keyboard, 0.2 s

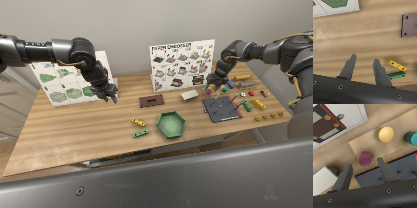R 366 622 509, -1 100 1, 100 1 -4, 58. L -248 535 358, 0 100 0, 98 0 -18, 40. Base. Camera 681, 0 85 53, 100 0 0

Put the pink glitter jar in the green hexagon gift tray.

R> d1 f17
